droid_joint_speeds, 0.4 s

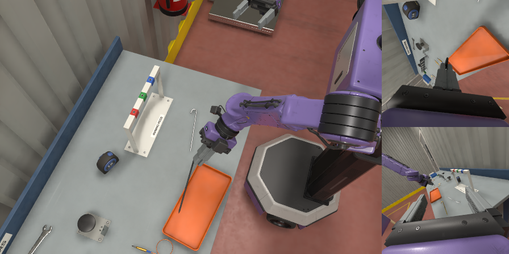R joints 140 75 27 132 40 -27 73, 446 -104 271, 35 93 -7, 90 -36 -24, 94. L joints 164 27 1 135 57 65 -13, 443 395 174, 38 59 -71, -83 -13 -55, 4. Torso joints 773. Camera 337 733 1101, 16 -42 -89, -94 -35 -1

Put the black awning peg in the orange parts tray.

[0.01, 0.00, -0.01, 0.00, -0.01, 0.00, 0.00, 0.00, -0.29, -0.06, -0.14, -0.04, -0.08, -0.07, -0.19, 1.00, 0.000]
